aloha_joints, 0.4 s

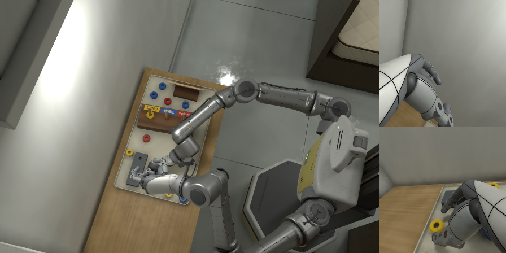R joints 96 16 -92 57 -97 21 -93, 725 268 822, -4 74 -67, 100 5 0, 27, tips 14 20 134, 16 81 135, 7 47 80, -11 43 71. L joints 98 73 -44 95 71 -84 108, 702 315 1308, 58 -58 -57, -70 -71 1, 27, tips 15 -21 123, 16 -81 124, 7 -47 80, -11 -43 71. Torso joints 506. Camera 484 616 2517, 10 -36 -93, -95 -32 2
[1.715, 1.280, -0.761, 1.653, 1.234, -1.465, 1.886, 0.26, 0.015, -0.021, 0.123, 0.016, -0.081, 0.124, 0.007, -0.047, 0.080, -0.011, -0.043, 0.071, 1.671, 0.280, -1.600, 0.989, -1.698, 0.372, -1.619, 0.26, 0.014, 0.020, 0.134, 0.016, 0.081, 0.135, 0.007, 0.047, 0.080, -0.011, 0.043, 0.071, 0.506]

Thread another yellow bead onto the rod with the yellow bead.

[1.716, 1.279, -0.761, 1.653, 1.234, -1.465, 1.887, 0.26, 0.015, -0.021, 0.123, 0.017, -0.082, 0.123, 0.007, -0.047, 0.080, -0.011, -0.043, 0.071, 1.652, 0.226, -1.607, 0.931, -1.714, 0.356, -1.612, 0.27, 0.014, 0.020, 0.134, 0.016, 0.081, 0.135, 0.007, 0.047, 0.079, -0.011, 0.043, 0.070, 0.506]
